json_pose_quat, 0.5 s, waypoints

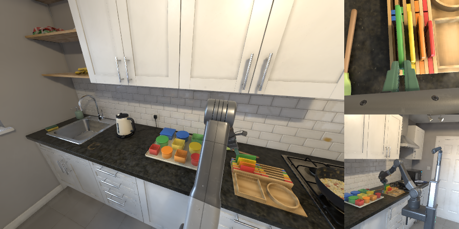R 636 -241 132, 3 -50 -87, -100 5 -6, 8. Base. Camera -78 24 691, 88 25 -40, 27 -96 0
{"arm": {"position": [0.636, -0.241, 0.132], "rotation": [0.166, 0.660, -0.705, 0.197], "gripper": 0.008}, "base": [0.000, 0.000, 0.000]}

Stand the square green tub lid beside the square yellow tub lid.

{"arm": {"position": [0.636, -0.242, 0.130], "rotation": [0.166, 0.661, -0.705, 0.198], "gripper": 0.000}}
